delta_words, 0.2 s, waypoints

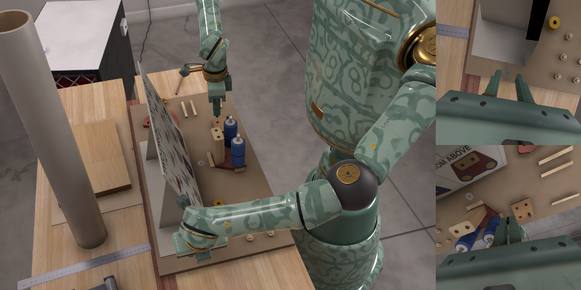R -30 838 1008, 0 100 0, -8 0 100, 7. L -72 902 575, -8 93 35, 97 0 24, 32. Base. Camera 959, -2 70 72, 100 3 0

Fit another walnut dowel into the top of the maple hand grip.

R up 40 near 80 tipaway 0 close 7 L right 1 tipaway 0 B500500500
